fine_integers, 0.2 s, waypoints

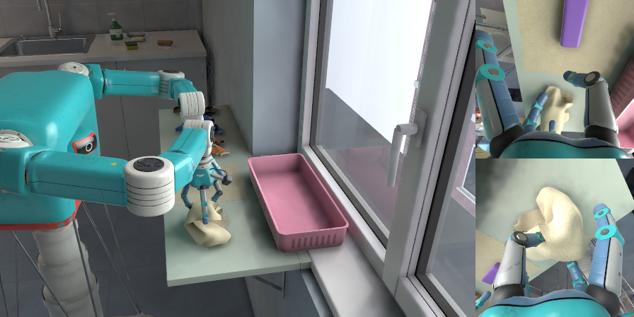R 444 -97 102, 0 -1 -100, -100 -9 0, 37, tips 0 -23 123, 75 0 122, 0 27 124, -85 0 117. L 423 92 110, 0 0 -100, 58 82 -1, 40, tips 0 27 123, 96 0 109, 0 -27 123, -96 0 108. Base. Camera 465 -1093 768, 7 88 -47, 100 -8 -1
44419,-9657,10156,23193,-21138,61,3723,0,-2314,12311,7504,0,12181,0,2750,12365,-8517,0,11743,42340,9243,10959,-9483,-29918,96,4039,0,2698,12314,9592,0,10867,0,-2681,12318,-9642,0,10840,0,0,0

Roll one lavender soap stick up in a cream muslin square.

42517,-9808,8712,23184,-21143,31,2280,0,-482,11448,7505,0,12235,0,-112,11000,-8496,0,11782,42328,9240,10929,-9483,-29915,95,4038,0,2739,12315,9597,0,10862,0,-2669,12322,-9582,0,10881,-8,0,0
